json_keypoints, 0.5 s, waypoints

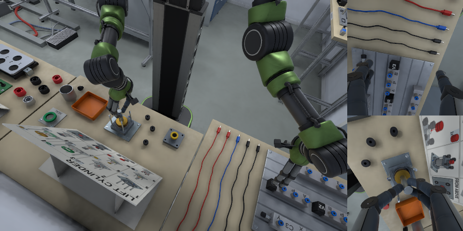R 465 -20 116, 18 -6 -98, 93 -30 19, 8, tips 0 -12 144, 12 12 146, -12 14 146. L 442 594 139, 0 0 -100, -100 0 0, 126, tips 0 75 145, 12 -74 147, -12 -74 147. Base. Camera 807 267 726, -56 -12 -82, -35 93 10
{"right": {"points": [443.2, -13.2, 233.3, 452.0, -15.8, 112.8, 478.4, -24.3, 118.2], "thumb": [0.0, -12.3, 143.8], "index": [11.5, 12.5, 146.2], "middle": [-11.5, 13.7, 146.0]}, "left": {"points": [442.1, 594.1, 259.2, 368.8, 593.8, 139.4, 514.9, 593.9, 139.1], "thumb": [0.0, 75.2, 145.4], "index": [11.5, -74.1, 146.5], "middle": [-11.5, -74.1, 146.5]}, "base": [0.0, 0.0, 0.000]}

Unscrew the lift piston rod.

{"right": {"points": [460.3, 3.1, 237.2, 460.1, 2.9, 114.9, 477.8, -40.1, 124.1], "thumb": [0.0, -24.2, 145.1], "index": [11.5, 21.3, 146.2], "middle": [-11.5, 21.6, 146.0]}, "left": {"points": [442.0, 594.2, 259.5, 368.7, 593.9, 139.7, 514.8, 594.0, 139.4]}, "base": [0.2, 0.3, 0.000]}
